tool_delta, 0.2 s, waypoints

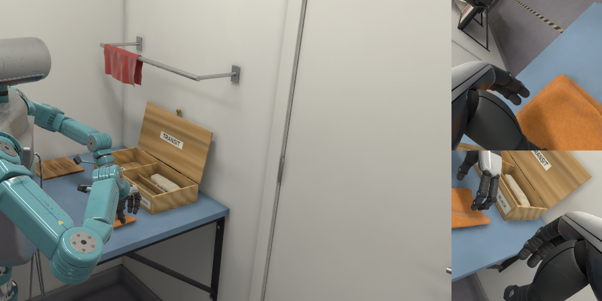R -233 726 1284, 5 99 16, 30 -16 94, 37, tips 15 21 124, 21 73 126, 4 73 125. L -332 815 1504, 1 100 -1, -68 1 74, 83, tips 15 2 125, 22 -96 125, 4 -96 125. Base. Camera 1675, 3 36 93, 100 -9 0

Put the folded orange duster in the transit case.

R488496497499499507501t500500500i500500500m500500500 L504494501499500500500t500500500i500500500m500499500 B500500500
